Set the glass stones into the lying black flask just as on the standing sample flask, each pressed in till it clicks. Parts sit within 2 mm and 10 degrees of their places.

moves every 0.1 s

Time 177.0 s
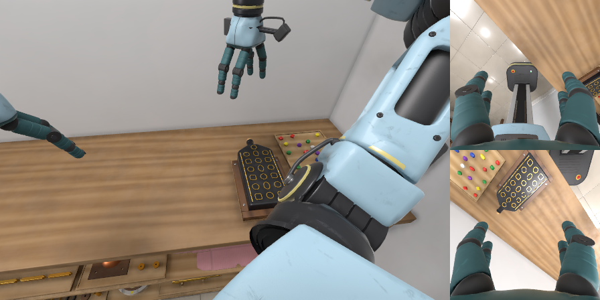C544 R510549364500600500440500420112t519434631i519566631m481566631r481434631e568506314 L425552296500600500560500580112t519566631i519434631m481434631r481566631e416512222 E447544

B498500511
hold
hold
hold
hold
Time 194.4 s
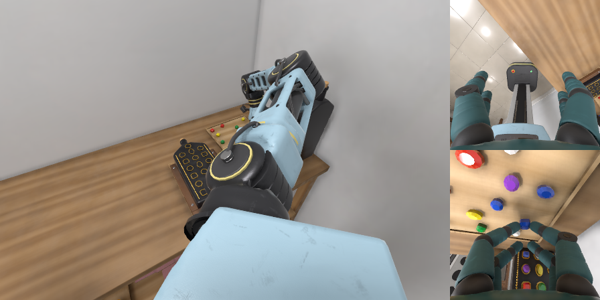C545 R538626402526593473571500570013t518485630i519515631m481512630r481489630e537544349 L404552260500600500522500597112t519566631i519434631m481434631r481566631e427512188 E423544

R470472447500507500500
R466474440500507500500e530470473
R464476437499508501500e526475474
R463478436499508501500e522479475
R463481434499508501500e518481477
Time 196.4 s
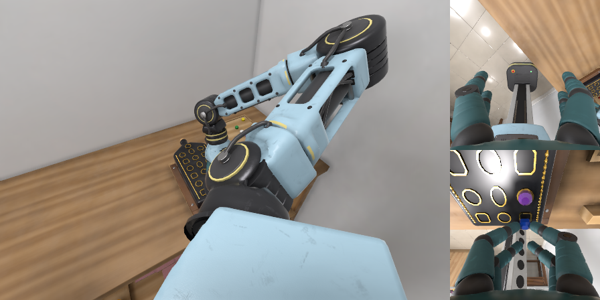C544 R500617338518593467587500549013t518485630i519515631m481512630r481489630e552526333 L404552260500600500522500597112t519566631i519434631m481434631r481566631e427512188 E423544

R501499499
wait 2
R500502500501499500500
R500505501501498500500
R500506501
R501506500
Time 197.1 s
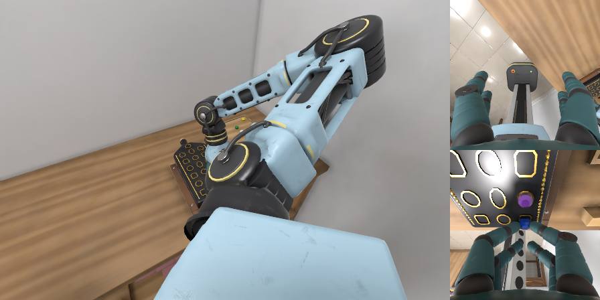C544 R500618338519593468586500550013t518485630i519515631m481512630r481489630e551526334 L404552260500600500522500597112t519566631i519434631m481434631r481566631e427512188 E423544

R501504499500499500500t500501500i500499500
R501502499t500499500i500501500m500501500r500499500
hold
hold
hold
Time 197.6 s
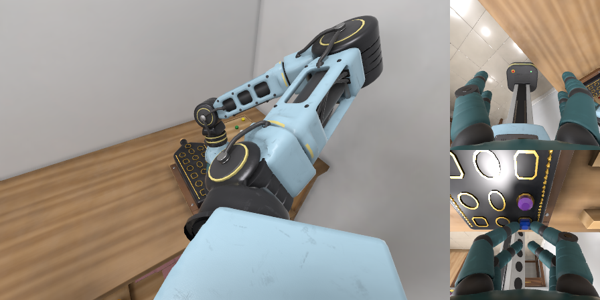C544 R500619339519593468586500551015t518484630i519516631m481512630r481488630e550527335 L404552260500600500522500597112t519566631i519434631m481434631r481566631e427512188 E423544

hold
R501493499
R502488499t500503501i500496500m500498501r500502501
R502488498
Rt500503501m500497501
R501496499t500505500i500496500m500496500r500503500
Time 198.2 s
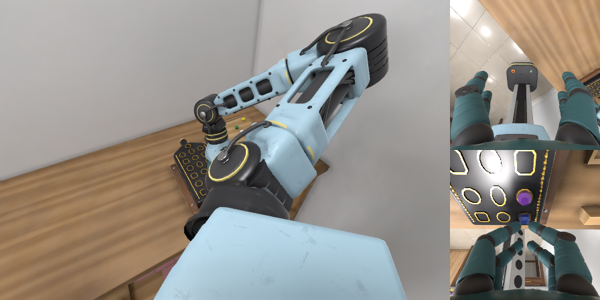C544 R500616338519593468586500551009t518487631i519513631m481511631r481489631e551526333 L404552260500600500522500597112t519566631i519434631m481434631r481566631e427512189 E423544

Rt500505500i500496500m500496500r500504500
Rt500506500m500495500r500504500
Rt500505500i500496500m500496500r500504500
Rt500504500i500496500r500504500
R501500498m500497500
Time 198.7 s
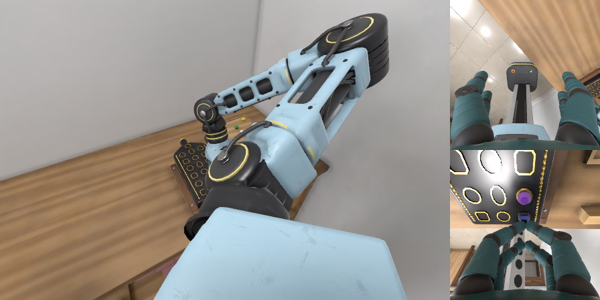C544 R500616339519593468586500551000t518494631i519508631m481507631r481493631e552526333 L404552260500600500522500597112t519566631i519434631m481434631r481566631e427512188 E423544

R500506499i500499500m500498499r500501499
R500512499t500505498i500494498m500492497r500507497
R500512499i500495498m500493497r500506497
Rt501507497i500491496m500490496r500510496
Rt501507497
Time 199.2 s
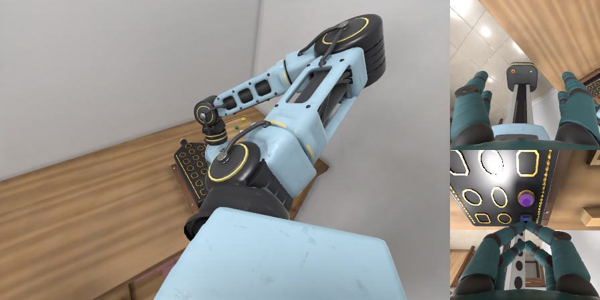C544 R500618339519593469586500551000t518495631i519509631m481506631r481494631e551526335 L404552261500600500522500597112t519566631i519434631m481434631r481566631e427512190 E423544

hold
hold
R505496505498501499500t501505498i500492497m500493496r500507497
R510486513497503499500t501497499i500499498m500501498r500499498
R519483529495507497500t501489500i500508500m500511500r500490500e505501495
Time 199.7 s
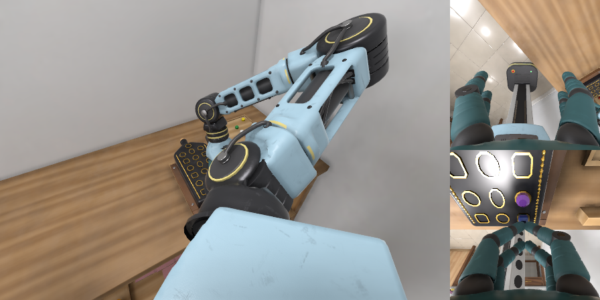C544 R502616341519593467587500550000t518493631i519507630m481507631r481493631e552526333 L404552261500600500522500597112t519566631i519434631m481434631r481566631e427512189 E423544

R527486544493511496500t500487500i500513501m500513500r500487500
R532494553491514496500
R534500558491515496500t500495500m500507500
R535508559491516496500
R535514560491516496500
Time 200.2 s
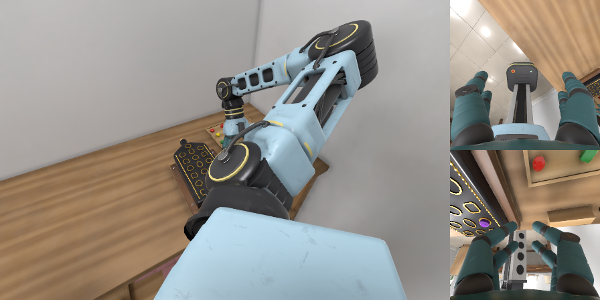C544 R513614361515587452595501532022t518481631i519519631m481519631r481481631e550528336 L404552260500600500522500597112t519566631i519434631m481434631r481566631e427512188 E423544

R534521559490516496500
R533524556491515497500
R528525550492513497500
R523522540494510498500
R515516524497507498500
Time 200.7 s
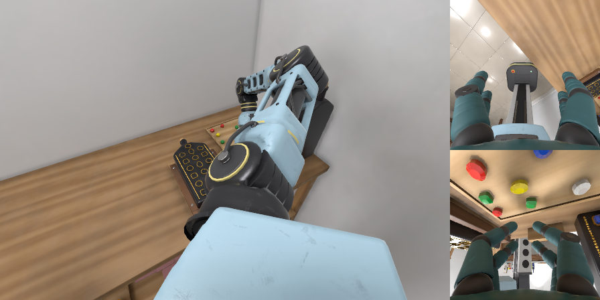C545 R525623381507579439599501513023t519481631i519520631m481520631r481481631e537541348 L404552260500600500522500597112t519566631i519434631m481434631r481566631e427512188 E423544

R509511509
R504506500501501499500
hold
hold
hold
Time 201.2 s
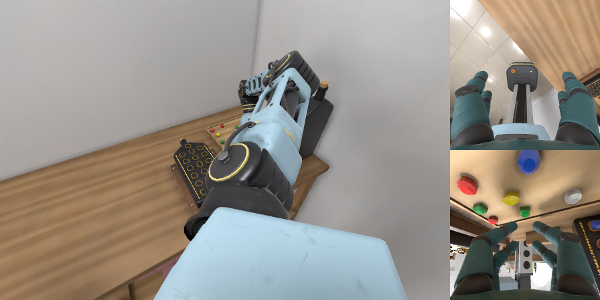C545 R526626382507579439599500511023t519481631i519520631m481520631r481481631e535544350 L404552260500600500522500597112t519566631i519434631m481434631r481566631e427512188 E423544

R501499499
hold
R501500499
R501506501
R500511503
R500513503
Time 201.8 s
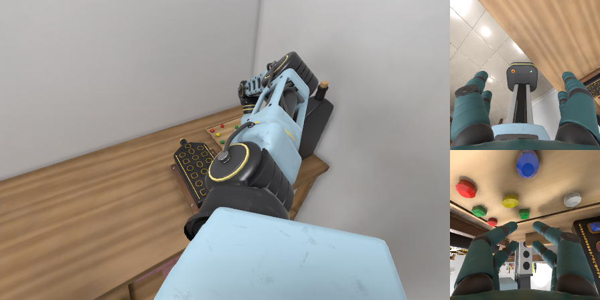C545 R526627383507579439599500511023t519481631i519520631m481520631r481481631e534545351 L404552260500600500522500597112t519566631i519434631m481434631r481566631e427512188 E423544

R500512502
R500508500
R501505499
hold
hold
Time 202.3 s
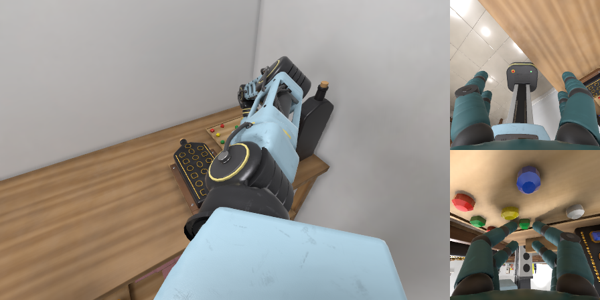C545 R526630384507579439599500511022t519481631i519519631m481520631r481481631e531547352 L404552260500600500522500597112t519566631i519434631m481434631r481566631e427512188 E423544

hold
Rt500505500i500495500m500495500r500505500
hold
Rm500495500r500505500
Ri500498499m500498499r500502499
Rt500503499i500495498m500496498r500504498
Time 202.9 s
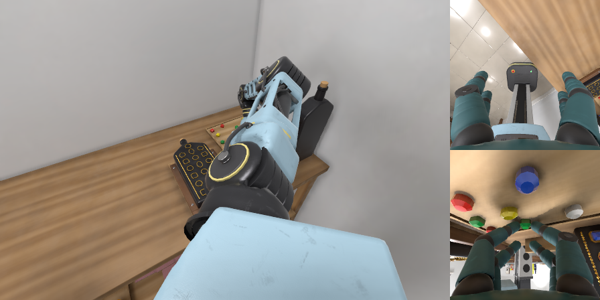C544 R526630384507579439599500511015t519485631i519517631m481515631r481485631e531548352 L404552260500600500522500597112t519566631i519434631m481434631r481566631e427512188 E423544

Rm500496499r500504499
R500495498
R500486498
R495475492500499500500e517489492
R486464480500496500500e525478486
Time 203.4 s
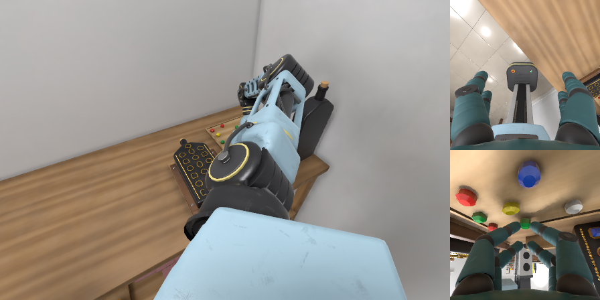C545 R526628383507579439599500512013t518486631i519515630m481511630r481489630e533546351 L404552260500600500522500597112t519566631i519434631m481434631r481566631e427512188 E423544

R476461468500493500500
R469462458500490500500
R464468452500489500500
R461476449499489500500
R460484446499489500500
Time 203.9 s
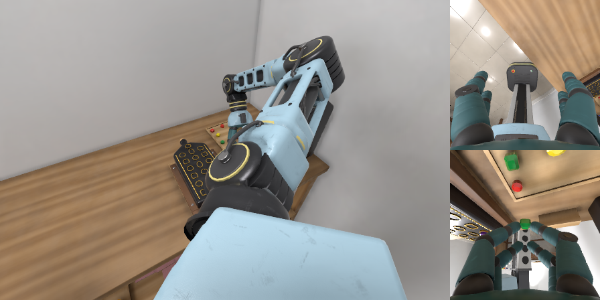C544 R514615369515580441597499524013t518486631i519515630m481511630r481489630e543535344 L404552260500600500522500597112t519566631i519434631m481434631r481566631e427512188 E423544

R459492445499489501500e504496496
R458496443499489501500
R457498443499489501500
R457500443499489501500
R456501444499489500500
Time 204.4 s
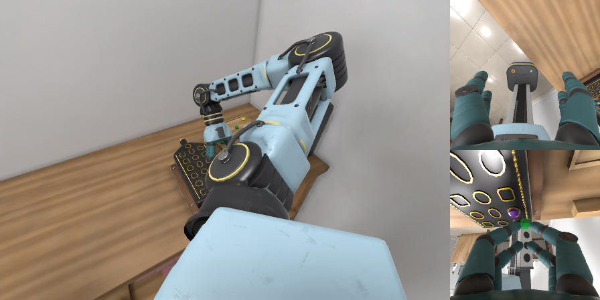C544 R497613348524580444592499539013t518486631i519515630m481511630r481489630e543534344 L404552260500600500522500597112t519566631i519434631m481434631r481566631e427512188 E423544

R459504448499490500500
R463506456499491500500
R473508466499494501500
R485507477
R495505485499499501500
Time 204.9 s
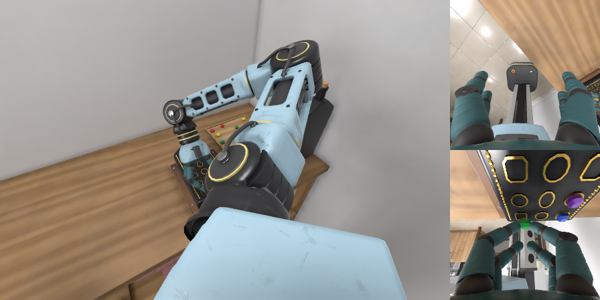C545 R484615332530579447587499549013t518486631i519515630m481511630r481489630e536539349 L405552260500600500522500597112t519566631i519434631m481434631r481566631e427512188 E423544

R500503492
hold
hold
hold
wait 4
R500501500
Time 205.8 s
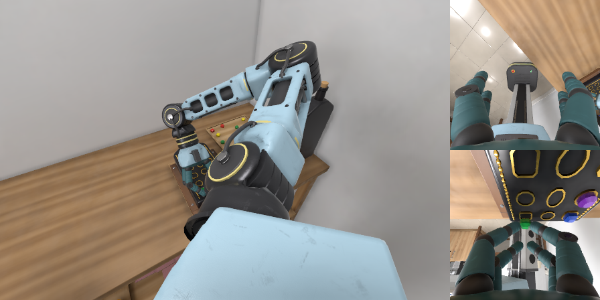C544 R484616330530579446587500549013t518486631i519515630m481511630r481489630e536539349 L405552260500600500522500597112t519566631i519434631m481434631r481566631e427512188 E423544

R500504501
R500506501
R501506500i500497500
R501504499t500501500i500499500
Rt500499500i500501500m500501500r500499500
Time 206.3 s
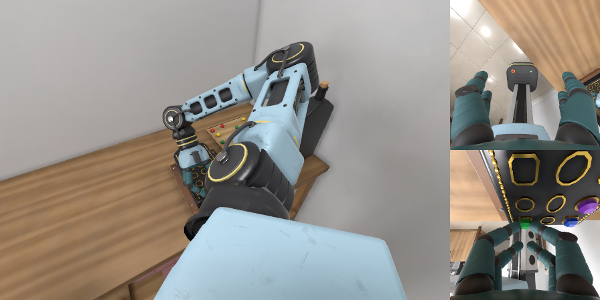C545 R484618331530579446587500549013t518486631i519516631m481511630r481489630e535539350 L405552260500600500522500597112t519566631i519434631m481434631r481566631e427512188 E423544

Rt500498500i500502500m500502500r500498500
hold
hold
Ri500499500m500503500r500497500
Rt500499500i500499500m500503501r500496501
Rm500504501
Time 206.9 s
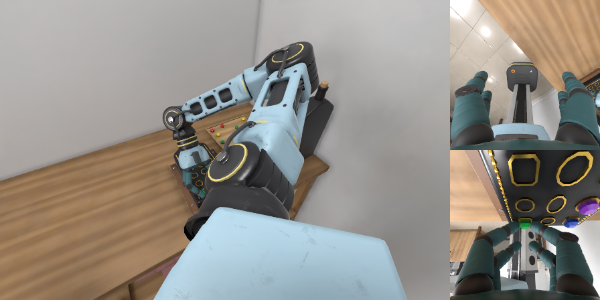C545 R484618331530579446587500549017t518484631i519517631m481514630r481485630e535539350 L405552260500600500522500597112t519566631i519434631m481434631r481566631e427512188 E423544

hold
hold
R501493499r500499500
R502487499t500504500i500496500m500496500r500504500
R502487499
Rt500504500i500496500m500495500
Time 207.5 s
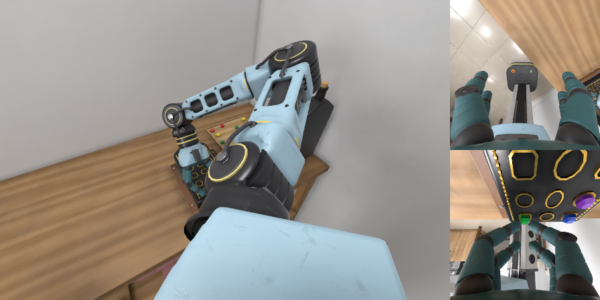C545 R484616331530579446587500549012t518486631i519514631m481514631r481486631e536538349 L405552260500600500522500597112t519566631i519434631m481434631r481566631e427512188 E423544

Rt500504500i500496500m500495500r500505500
R501499499t500504500i500496500m500496500
Rt500504500i500496500m500495500r500504500
Rt500504500i500496500m500495500r500505500
Rt500504500i500496500m500495500
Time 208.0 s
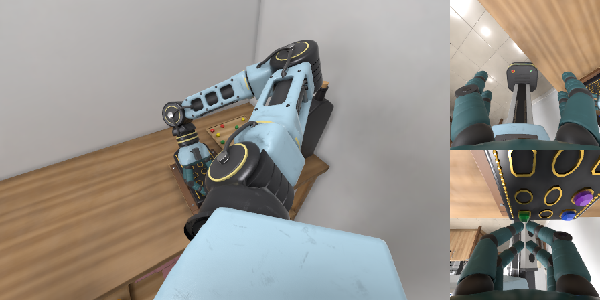C545 R484615331530579446587500549001t518491631i519509631m481508631r481492631e536538349 L405552260500600500522500597112t519566631i519434631m481434631r481566631e427512188 E423544

R501500499t500504500i500496500r500504500
R501506499t500503499i500495498m500495498r500505498
R501512499t500512494i500482491m500481490r500519490
R501511499t500515492i500476487m500476486r500524486
R501509499t500511494i500483491m500483491r500517491
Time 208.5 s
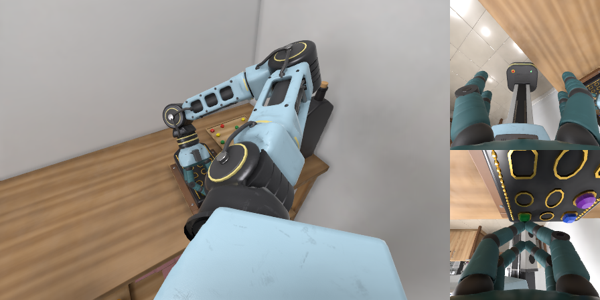C544 R484616331530579446587500549000t518494631i519507631m481505631r481494631e535539349 L404552260500600500522500597112t519566631i519434631m481434631r481566631e427512189 E423544

Rt501507497i500489495m500490495r500510495
Rt501505498i500491496m500492496r500508496
hold
hold
R503496505499502500500t501504499i500493498m500493497r500507497e505501498
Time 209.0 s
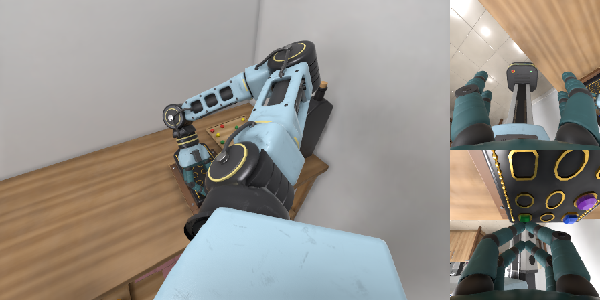C544 R484617331530579447587500549000t517493630i519508631m481506631r481494631e535539350 L404552261500600500522500597112t519566631i519434631m481434631r481566631e427512190 E423544

R507485513499505500500t501497500i500500499m500502499r500499499e513496493
R514483530500512500500t501490500i500509500m500511500r500489500e518492489
R520486545500519500500t501488500i500514501m500514500r500486500
R524492555500524499500
R525496560500526499500r500493500
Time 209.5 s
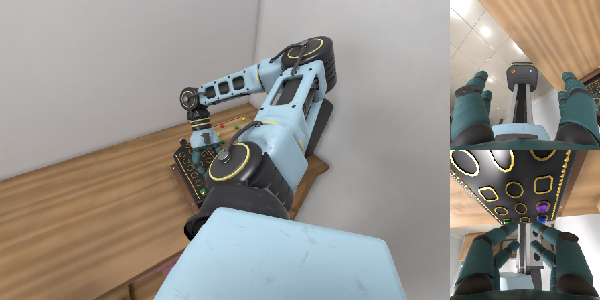C544 R490612345518579441595501530021t519481631i519518631m481518631r481481631e541536346 L405552260500600500522500597112t519566631i519434631m481434631r481566631e427512188 E423544

R525498562500527500500
R526499563500527500500
R526499563501527500500
R526500562501526500500
R525504560501526499500e490516509
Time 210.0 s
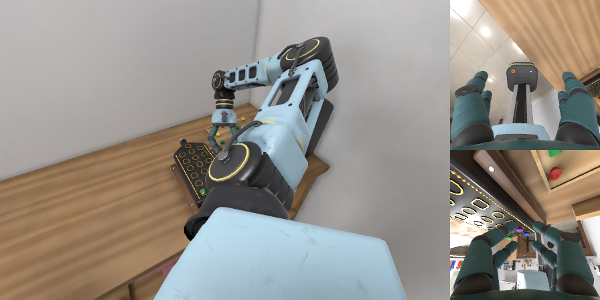C545 R499612370495578438600501493024t519480631i519520631m481520631r481480631e541536346 L404552260500600500522500597112t519566631i519434631m481434631r481566631e427512188 E423544

R524509557501527499500
R522518554501527499500
R521525549501526500500
R517529541501523500500
R513529532502520499500
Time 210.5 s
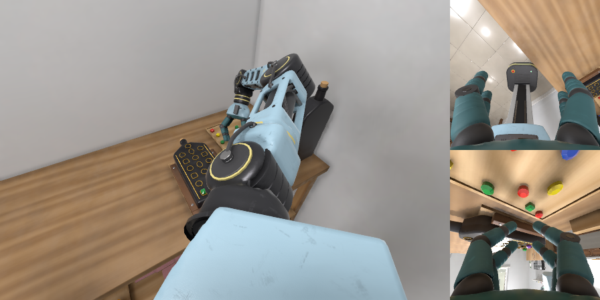C545 R507620389474578442591500460024t519480631i519520631m481520631r481480631e533546351 L404552260500600500522500597112t519566631i519434631m481434631r481566631e427512188 E423544

R507523518502513499500
R502515506
hold
hold
hold
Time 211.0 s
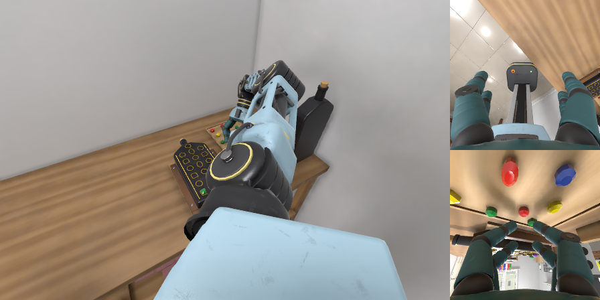C545 R507625393470579446588500452024t519480631i519520631m481520631r481480631e529550353 L404552260500600500522500597112t519566631i519434631m481434631r481566631e427512188 E423544

R500500498
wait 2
R501505500
R501511502500501500500
R501514503
R500512501
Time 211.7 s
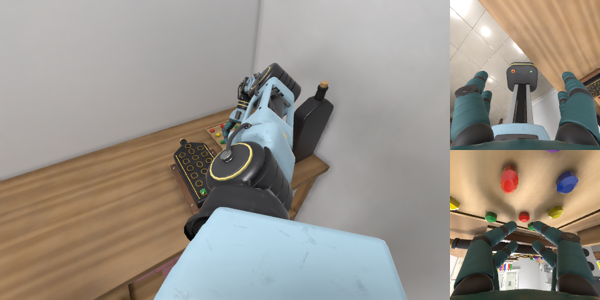C545 R507628393470578446587500451024t519480631i519520631m481520631r481480631e527552354 L404552260500600500522500597112t519566631i519434631m481434631r481566631e427512188 E423544

R500508500
R501505499
hold
hold
hold
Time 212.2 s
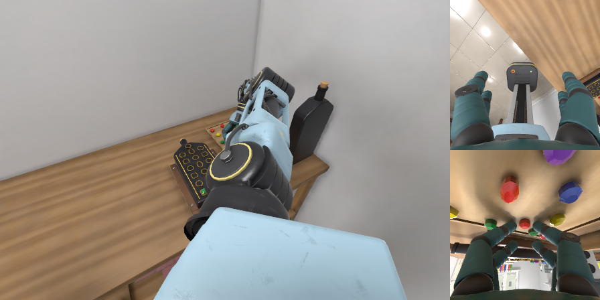C544 R507631394470579446587500451024t519480631i519520631m481520631r481480631e525554354 L404552260500600500522500597112t519566631i519434631m481434631r481566631e427512188 E423544

Rt500505500i500495500m500495500r500505500
hold
Rt500505500m500495500
Rt500502500i500496499m500498500
R499499499t500503499i500493498m500496499r500504499
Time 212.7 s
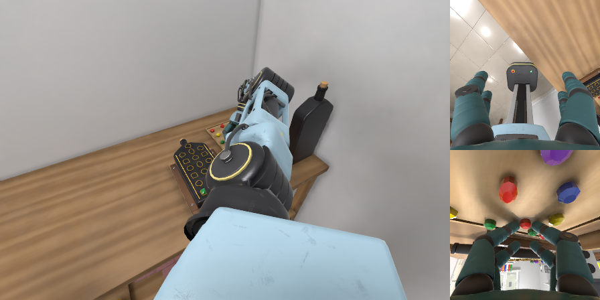C544 R508631394470579446587500451017t519485631i519518632m481515631r481484631e525554355 L404552260500600500522500597112t519566631i519434631m481434631r481566631e427512189 E423544

R499491499t500503499m500496499r500504499
R499480498
R498463494
R496450488
R488452474
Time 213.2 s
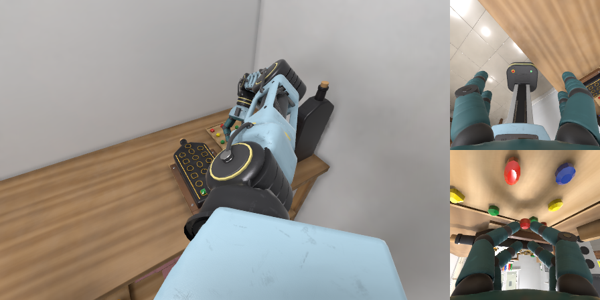C545 R507624393470579446587500451014t519485631i519516631m481512630r481488630e531548352 L404552260500600500522500597112t519566631i519434631m481434631r481566631e427511188 E423544

R480463460
R473477448500501500500e537470475
R469488442
R468494439
R468497438
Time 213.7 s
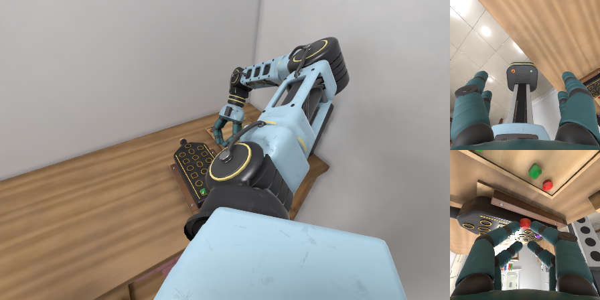C545 R497613375470580447587500450014t519485631i519515631m481512630r481488630e545535342 L404552260500600500522500597112t519566631i519434631m481434631r481566631e427512188 E423544

R468499437
R468499437499501501500
R468500437e510491488
R468502439
R472505446499501501500
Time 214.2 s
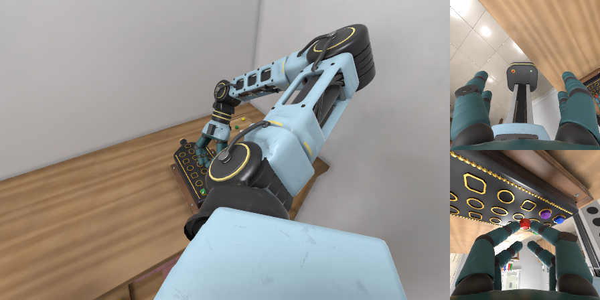C544 R484613351470580448587500450014t519485631i519515631m481512630r481488630e550530337 L404552260500600500522500597112t519566631i519434631m481434631r481566631e427512188 E423544

R477507454
R484508467
R490507478
hold
R498502494
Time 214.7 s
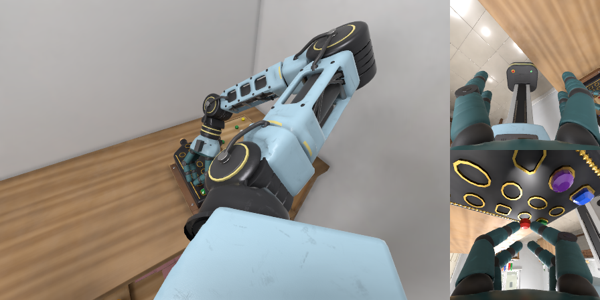C544 R477616339469579447586500449014t519485631i519515631m481512630r481488630e550529337 L404552260500600500522500597112t519566631i519434631m481434631r481566631e427512189 E423544

hold
hold
hold
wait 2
R500502500
R500504500
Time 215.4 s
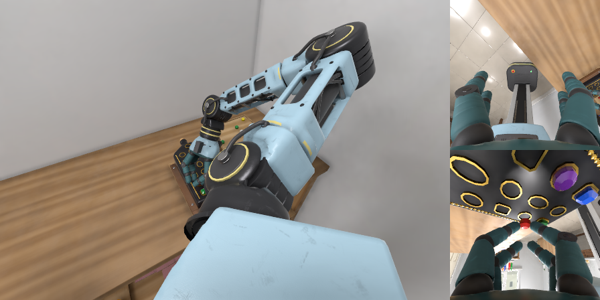C544 R477616338469579447586500449014t519485631i519515631m481512630r481488630e549529337 L404552260500600500522500597112t519566631i519434631m481434631r481566631e427512188 E423544

R501506501
R501506500i500497499
Rt500501500i500499500
Rt500499500i500501500m500501500r500499500
R501501499500499500500t500497500i500502500m500503500r500497500
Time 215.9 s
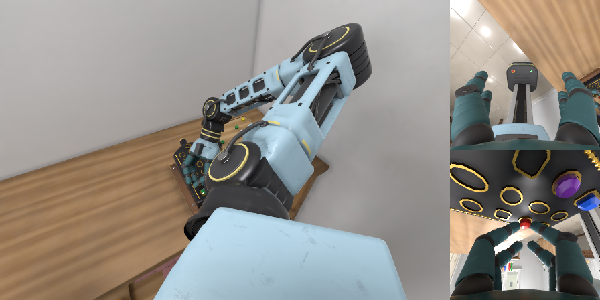C544 R477618339469579447586500449015t519485631i519517631m481512630r481488630e549530338 L404552260500600500522500597112t519566631i519434631m481434631r481566631e427512189 E423544

hold
Rm500502500r500498500
Rm500502500r500498500
Rm500502500
hold
Rm500502501r500498501
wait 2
R501492498m500501500
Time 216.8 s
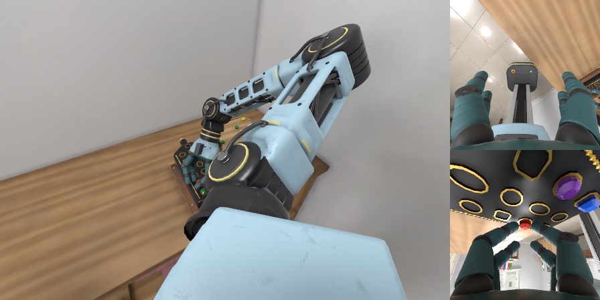C544 R477618339469579447587500450019t519483631i519518631m481517631r481483631e548530338 L404552260500600500522500597112t519566631i519434631m481434631r481566631e427512188 E423544

R501487498t500504500i500495500m500495500r500504500
R501487498
Rt500504500i500495500r500505500
Rt500504500i500495500m500495500r500505500
Rt500504500i500495500m500495500r500504500
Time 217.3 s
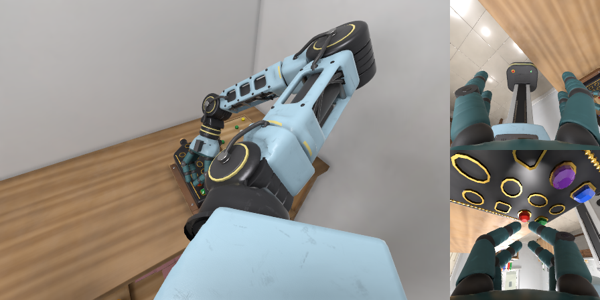C544 R477615339469579447587500450009t519487631i519512631m481512631r481488631e549529337 L404552260500600500522500597112t519566631i519434631m481434631r481566631e427512189 E423544

Rt500504500i500495500m500495500r500505500
Rt500504500i500495500m500495500r500505500
Rt500504500i500495500m500495500r500505500
R500500499t500504500i500496500r500504500
R500506499t500502499i500495498m500495498r500505498
